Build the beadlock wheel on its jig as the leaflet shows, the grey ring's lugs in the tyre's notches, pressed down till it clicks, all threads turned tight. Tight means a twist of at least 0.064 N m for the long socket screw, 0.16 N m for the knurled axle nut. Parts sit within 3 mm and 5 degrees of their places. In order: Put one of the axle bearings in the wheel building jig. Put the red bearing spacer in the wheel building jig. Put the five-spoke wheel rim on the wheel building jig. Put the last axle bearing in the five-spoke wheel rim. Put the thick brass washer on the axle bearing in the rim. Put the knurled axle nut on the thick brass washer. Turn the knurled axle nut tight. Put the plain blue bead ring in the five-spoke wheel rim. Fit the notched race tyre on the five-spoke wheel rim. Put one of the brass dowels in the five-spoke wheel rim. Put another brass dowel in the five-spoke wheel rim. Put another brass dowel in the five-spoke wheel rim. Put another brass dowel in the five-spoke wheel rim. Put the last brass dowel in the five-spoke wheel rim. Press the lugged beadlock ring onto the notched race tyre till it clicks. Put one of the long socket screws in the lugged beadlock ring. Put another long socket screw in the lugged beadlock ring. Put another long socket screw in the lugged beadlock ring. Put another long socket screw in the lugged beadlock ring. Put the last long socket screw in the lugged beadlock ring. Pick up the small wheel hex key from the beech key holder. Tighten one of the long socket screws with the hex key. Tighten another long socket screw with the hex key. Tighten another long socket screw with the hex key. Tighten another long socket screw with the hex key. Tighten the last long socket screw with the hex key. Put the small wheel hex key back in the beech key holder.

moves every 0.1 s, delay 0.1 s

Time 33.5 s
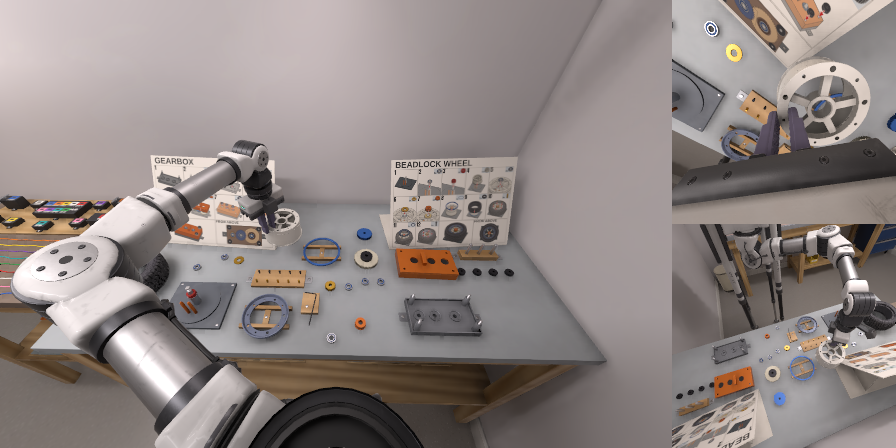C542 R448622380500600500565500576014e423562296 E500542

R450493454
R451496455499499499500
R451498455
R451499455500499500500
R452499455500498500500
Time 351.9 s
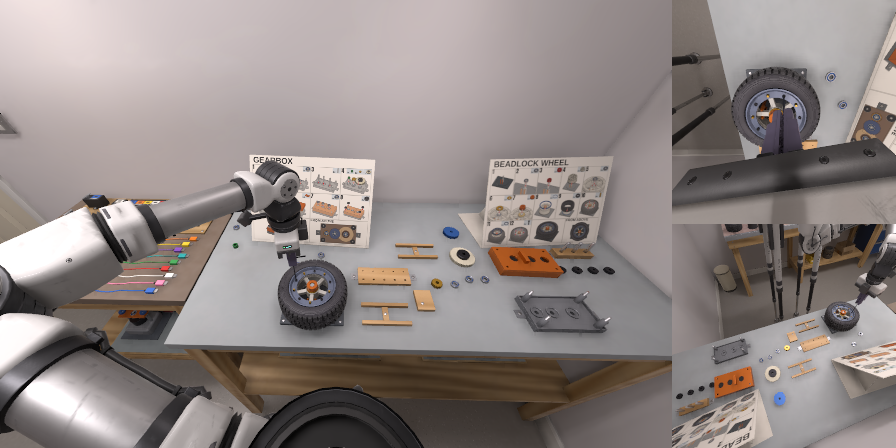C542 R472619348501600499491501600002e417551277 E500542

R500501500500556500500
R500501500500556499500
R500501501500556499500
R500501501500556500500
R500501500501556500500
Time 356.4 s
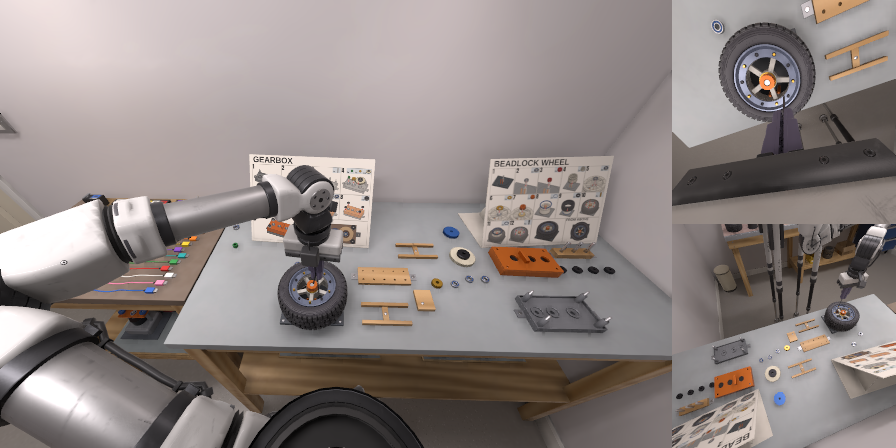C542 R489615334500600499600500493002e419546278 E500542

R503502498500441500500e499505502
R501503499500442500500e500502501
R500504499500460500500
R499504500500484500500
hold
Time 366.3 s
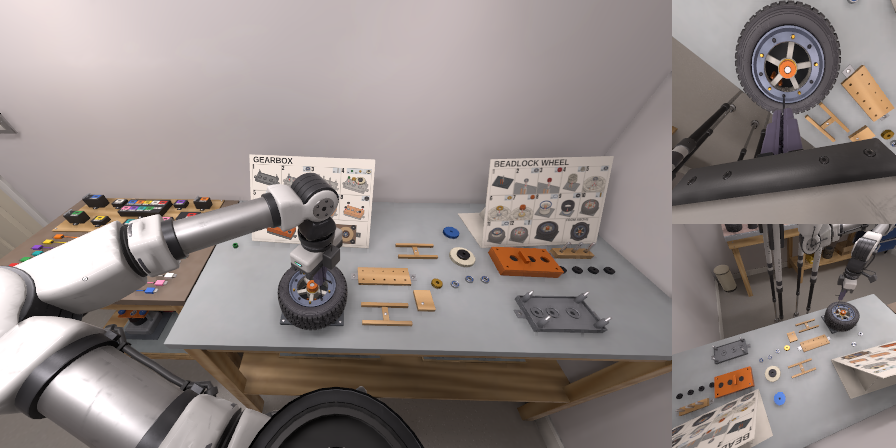C542 R490618333500600499559500581002e416557281 E500542

R500504500
hold
hold
R499501500
R500498501
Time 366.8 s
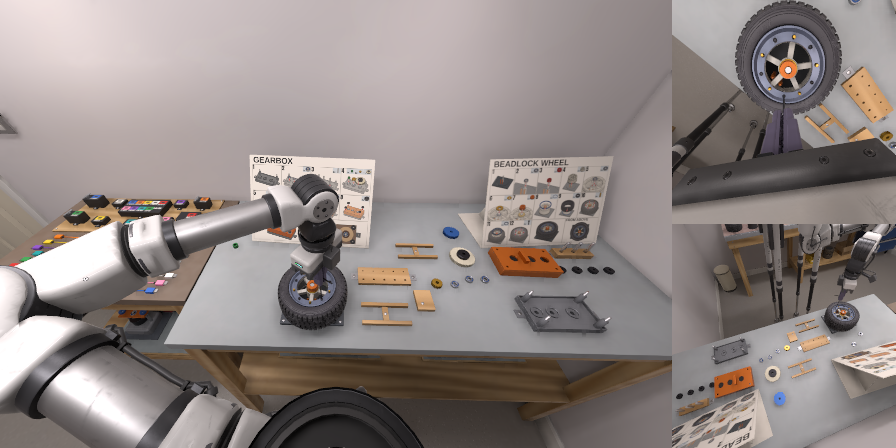C542 R490618333500600500558500581002e416557281 E500542

R503497507
R506497512
R505499509
hold
hold
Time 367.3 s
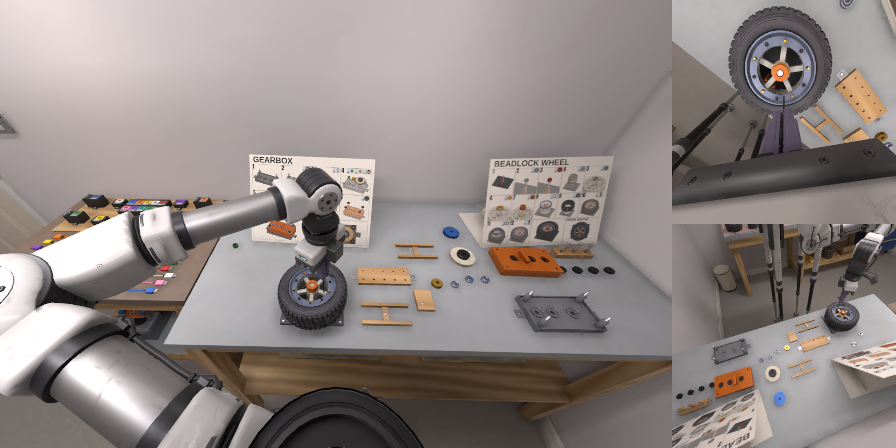C542 R492617336500600499558501581002e418556284 E500542

R500499500
hold
hold
hold
R497501493500492500500
R494502488500484500500
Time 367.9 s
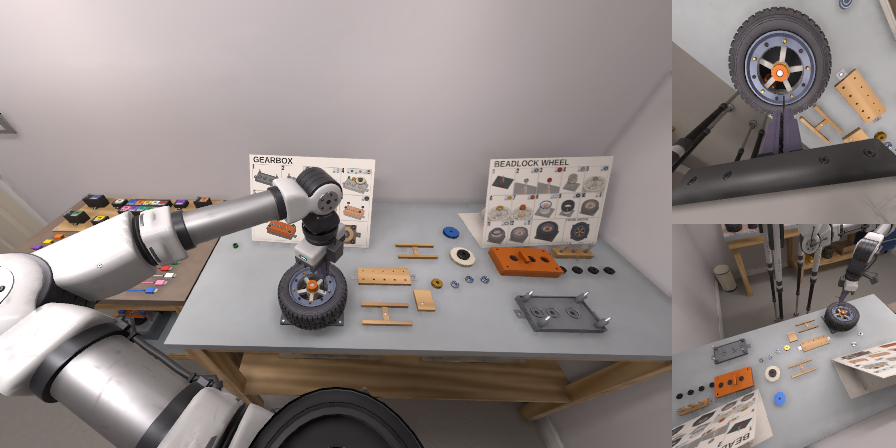C542 R492617336500600499557500582002e418556284 E500542

R495502490500488500500
R499503496
R500504500499499500500
R500504500
hold
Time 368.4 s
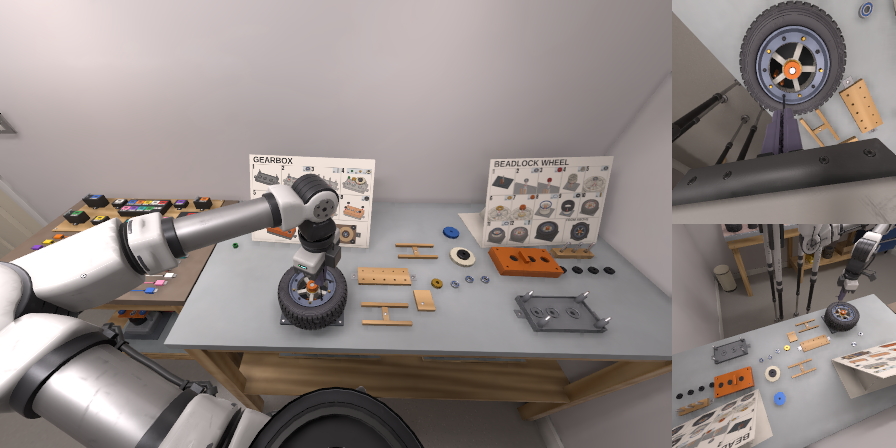C542 R490618333500600499545501589002e417555280 E500542

R500503500
hold
hold
R500500500
R500498500500503500500
R499497500500518500500
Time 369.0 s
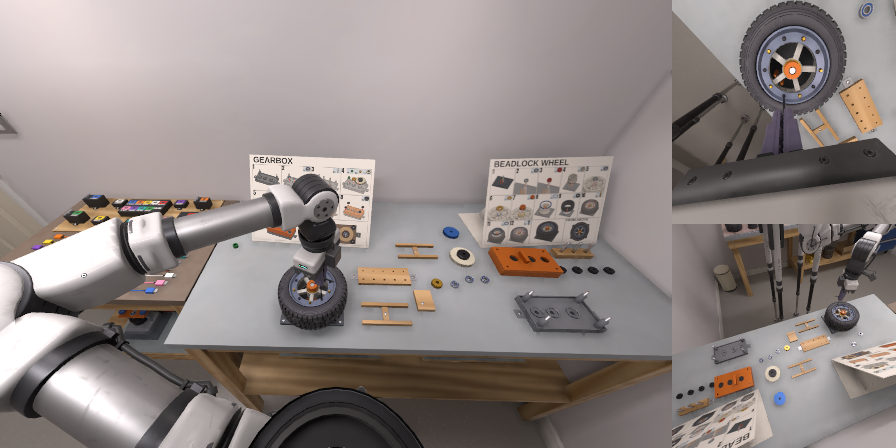C542 R490618333500600499545501589002e417555281 E500542

R499498500500530500500
R500501500500523500500
R500503500500509500500
R500504500
R500504500
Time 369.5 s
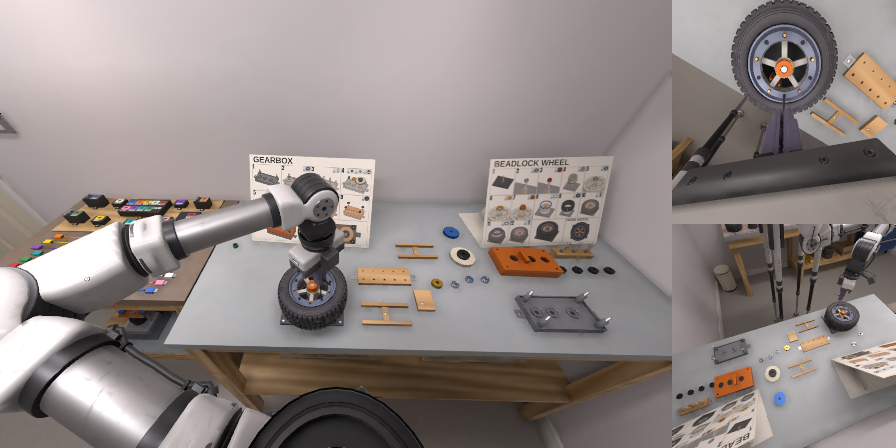C542 R490618333500600499571501571002e416558281 E500542

hold
hold
R500501500
R500498500500498500500
R500498500500487500500
R500498500500475500500e500494497
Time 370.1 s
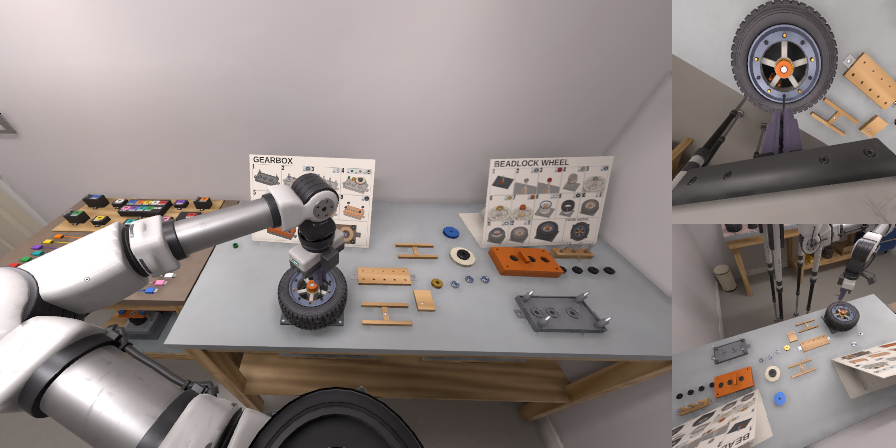C542 R490617333500600499570501571002e416558281 E500542

R500500500500469500500
R500500500500470500500
R500501500500482500500
R500502500500494500500
R500504500
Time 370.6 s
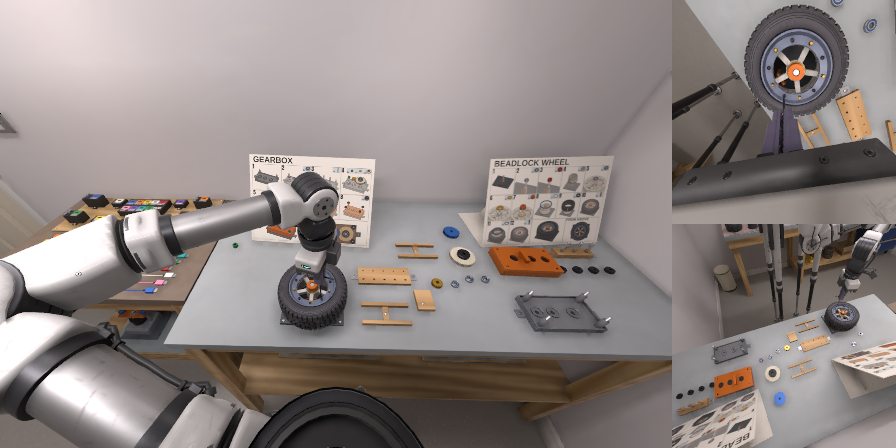C542 R490617333500600499531501595002e417553280 E500542

R500504500
R500504500
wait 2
R500501500
R500498500500503500500
R500498500500517500500
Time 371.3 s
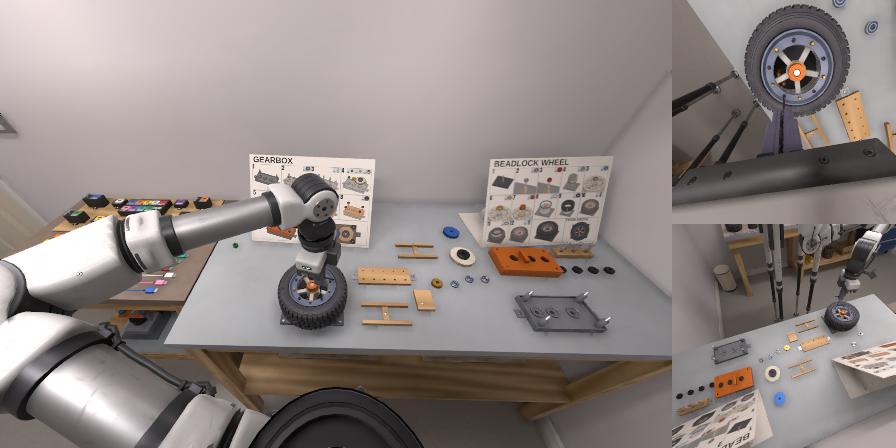C542 R490618333500600499531501595002e417553280 E500542

R500498500500533500500
R500500500500541500500
R500500501500539500500
R500501500500525500500e498514504
R500503500
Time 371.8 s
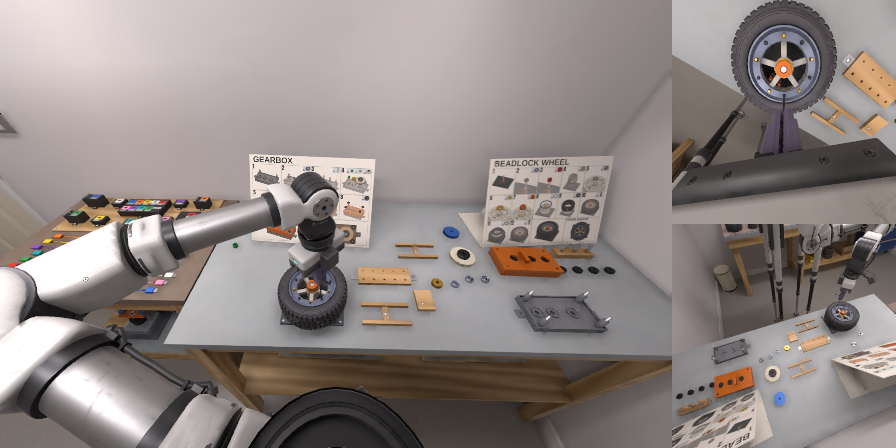C542 R490617333500600499576501565002e416558281 E500542

R500504500
R500504500
hold
hold
R500501500
R500498500500496500500
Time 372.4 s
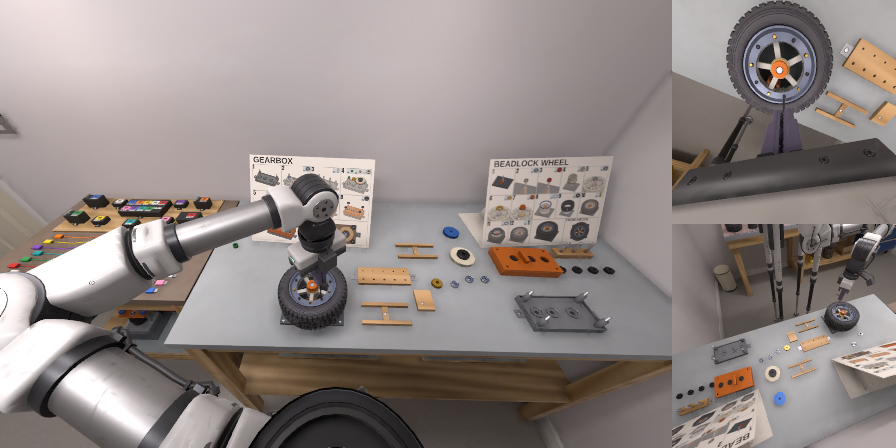C542 R490618333500600499581500559002e416561282 E500542

R500498500500478500500
R500498500500459500500
R500499500500449500500
R500500499500451500500
R500501499500469500500
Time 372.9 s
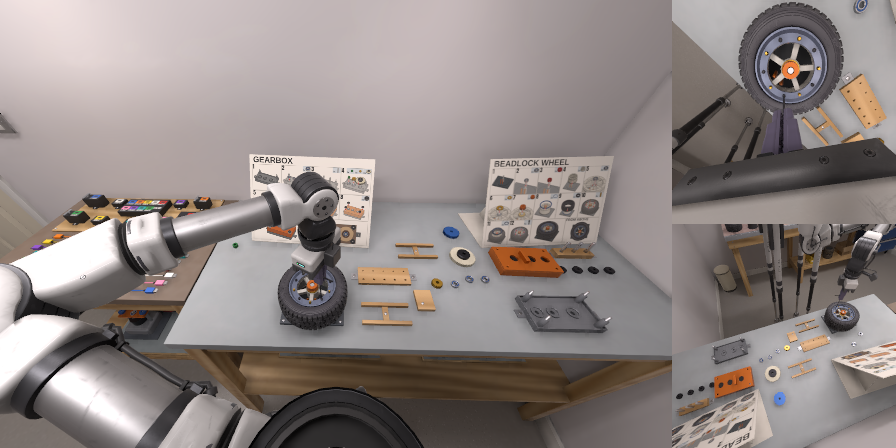C542 R490617333500600499542501591002e417555280 E500542

R500502500
R500504500
R500504500500500499500
R500504500
hold
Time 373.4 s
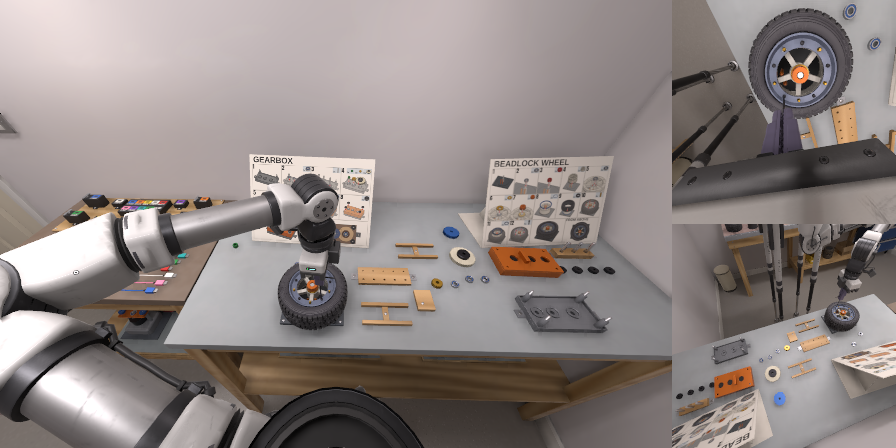C542 R490618333500600499515500599002e417552279 E500542

hold
R500501500
R500498500500503500500
R500498501500518500500
R500498501500533500500
R500499500500541500500
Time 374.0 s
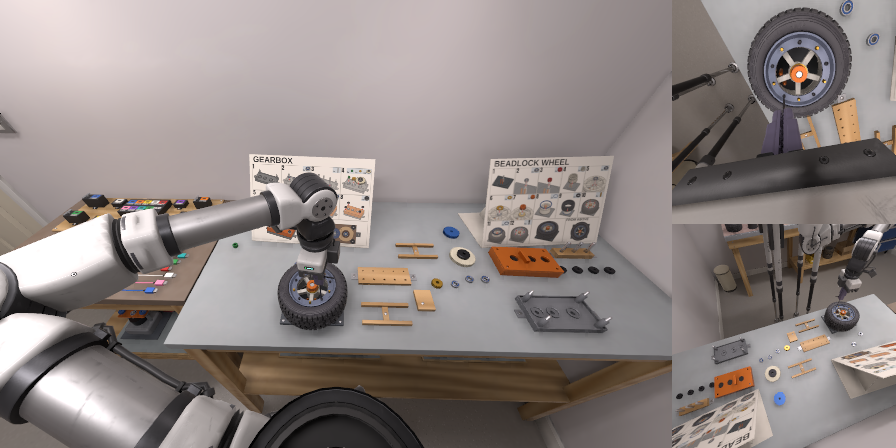C542 R490617333501600499526500597002e417553279 E500542

R500500500500542500500e498517506
R500500500500542500500
R500501501500539500500
R500501501500524500500
R500502500500509500500
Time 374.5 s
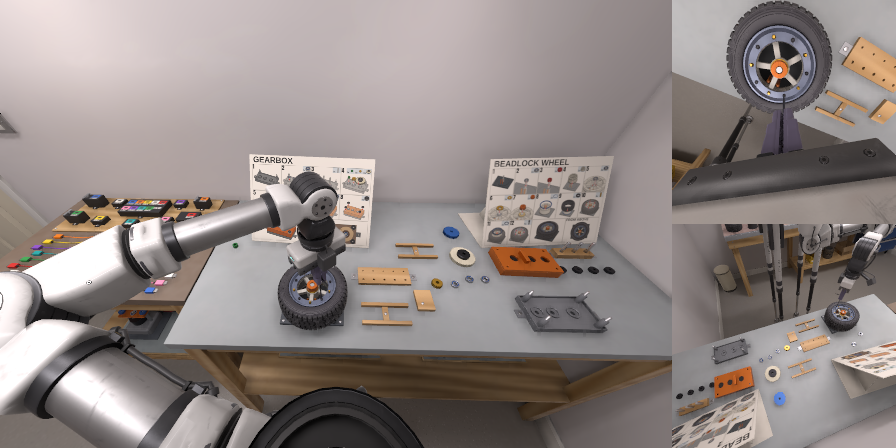C542 R490617333501600499585500553002e416561281 E500542

R500503500
R500504500
R500504500
hold
hold
